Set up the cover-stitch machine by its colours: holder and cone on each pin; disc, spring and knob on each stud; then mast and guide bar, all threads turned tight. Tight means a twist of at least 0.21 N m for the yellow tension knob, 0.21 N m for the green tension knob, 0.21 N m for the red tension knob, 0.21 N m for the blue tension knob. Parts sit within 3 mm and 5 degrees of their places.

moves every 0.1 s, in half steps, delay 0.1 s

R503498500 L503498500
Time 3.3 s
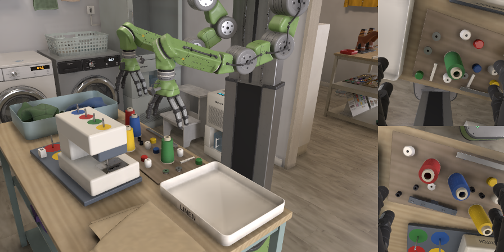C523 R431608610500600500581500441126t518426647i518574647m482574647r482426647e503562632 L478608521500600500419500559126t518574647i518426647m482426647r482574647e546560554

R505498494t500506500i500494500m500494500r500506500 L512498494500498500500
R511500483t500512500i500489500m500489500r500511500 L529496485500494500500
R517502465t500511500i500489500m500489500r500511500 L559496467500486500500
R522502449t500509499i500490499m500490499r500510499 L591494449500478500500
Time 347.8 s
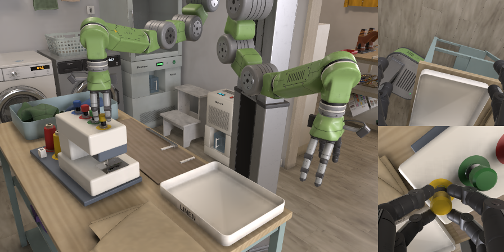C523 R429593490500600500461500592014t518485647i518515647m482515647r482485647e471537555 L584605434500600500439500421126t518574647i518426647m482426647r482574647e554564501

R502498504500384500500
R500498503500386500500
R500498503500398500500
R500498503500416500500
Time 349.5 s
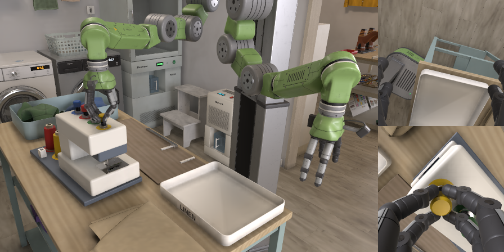C523 R429593490500600500400500501002t519491646i518509647m482508647r482492647e471532555 L584605434500600500439500421126t518574647i518426647m482426647r482574647e554564501

R502498504500532500500i500487494
R503498502499566502500
R503498502499594502500
R502498504500610500500t499507497i500488494m500489495r500510495
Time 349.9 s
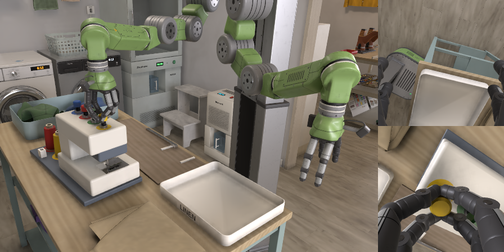C523 R429594490500600500410500544000t519494645i518506646m482506645r482494646e472535555 L584605434500600500439500421126t518574647i518426647m482426647r482574647e554564501

R503498502498616499500t499508497i500487494m500488495r500512495
R503498502500616500500t500509496i500485493m500486493r500514493
R502498504500618500500m500485493
R500498503500618500500i500485492
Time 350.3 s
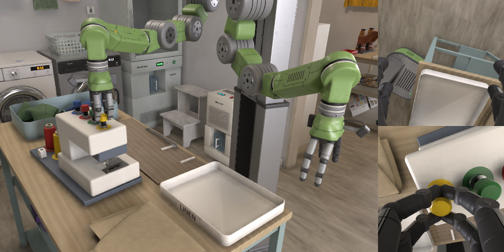C523 R429594490500600500466500594000t519494646i518506646m482506646r482494645e471537554 L584605434500600500439500421126t518574647i518426647m482426647r482574647e554564501

R500498503500616500500
R502498501499618502500i500485492r500514493
R502498501499618502500
R500498503500618500500
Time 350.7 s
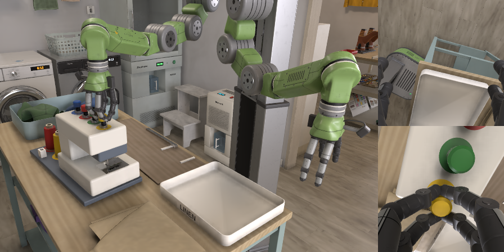C523 R429594490500600500561500579000t519494646i518505646m482505646r482494645e471542554 L584605434500600500439500421126t518574647i518426647m482426647r482574647e554564501

R500498503500618500500
R500498503500618500500
R500498503500616500500
R500496503500618500500
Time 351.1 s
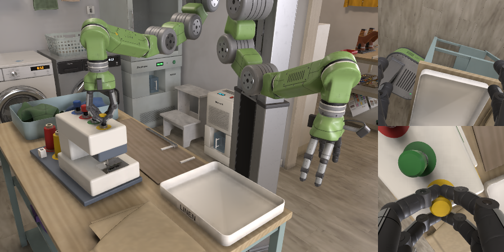C523 R429594490500600500600500503000t519494646i518505646m482505646r482494645e471543554 L584605434500600500439500421126t518574647i518426647m482426647r482574647e554564501

R500498503500618500500
R500498503500618500500
R500498503500618500500
R500498503500618500500
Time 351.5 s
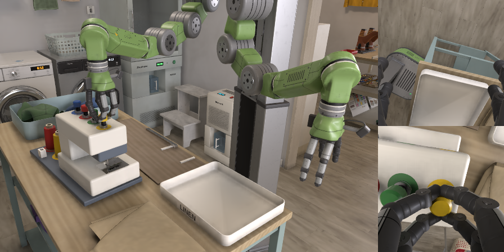C523 R429594490500600500573500432000t519494646i518505646m482505646r482494645e471544553 L584605434500600500439500421126t518574647i518426647m482426647r482574647e554564501

R501498506500618500500
R502498504500618500500
R502498504500618500500
R502498504499618502500
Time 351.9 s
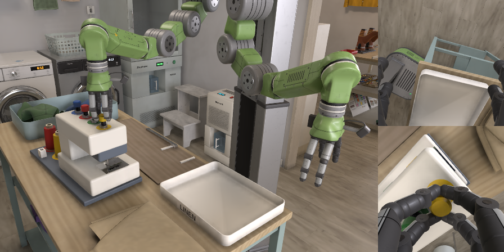C523 R429594490500600501481501402000t519494646i518505646m482505646r482494645e470545553 L584605434500600500439500421126t518574647i518426647m482426647r482574647e554564501

R502498504499616502500
R502498504498614499500
R502498504498604499500
R502498504500584500500
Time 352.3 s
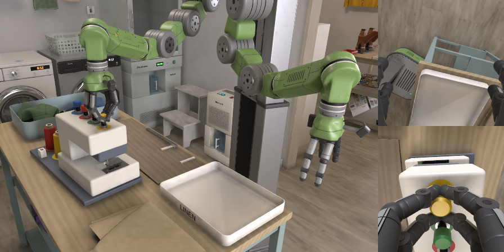C523 R429594490500600500414500448000t519494646i518505646m482505646r482494645e470546553 L584605434500600500439500421126t518574647i518426647m482426647r482574647e554564501

R502498504500548500500
hold
Rt499506498i500490496m500490496r500509496
hold
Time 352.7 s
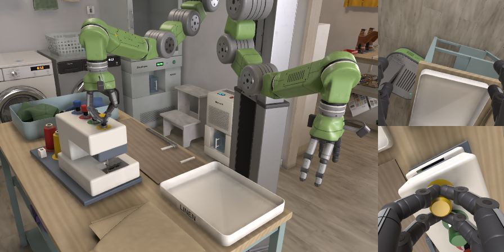C523 R429594490500600500405500467000t519494646i518505646m482506646r482494646e470546553 L584605434500600500439500421126t518574647i518426647m482426647r482574647e554564501

hold
R502496504t500501498i500497497m500497497r500503498
Rt500490500i500509500m500509500r500491500
R502494504t500484501i500517501m500517501r500483501
R502492504500494500500t500484501i500518501m500518501r500482501
R502496504500464500500m500512501r500489501
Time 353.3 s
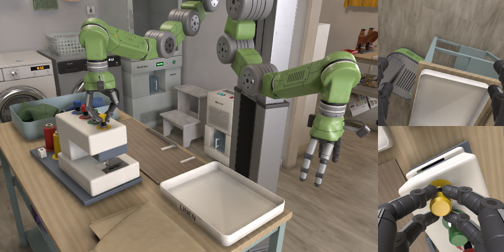C523 R429593490500600500405500467012t519485646i518513646m482513646r482487646e470546553 L584605434500600500439500421126t518574647i518426647m482426647r482574647e554564501

R500496503500432500500t500497500i500505500m500505500
R500496503500406500500m500501500
R502496504500390500500
R503496502500384500500
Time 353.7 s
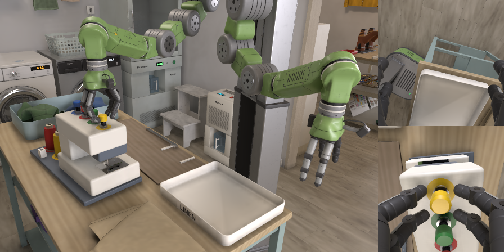C523 R429593490501600500438501421032t519476647i518524647m482524647r482476647e470545553 L584605434500600500439500421126t518574647i518426647m482426647r482574647e554564501

R503496502500382500500
R502494504500382500500
R502496504500382500500
R500496503500382500500
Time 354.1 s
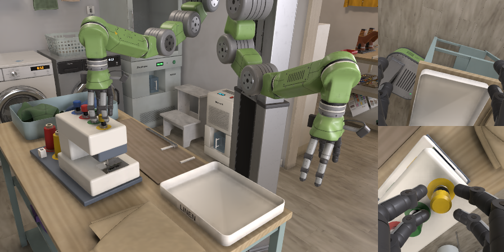C523 R429592490500600501522501402032t519476647i518524647m482524647r482476647e470544553 L584605434500600500439500421126t518574647i518426647m482426647r482574647e554564501

R502496504500382500500
R503498502500382500500
R503498502500382500500
R502496504500382500500
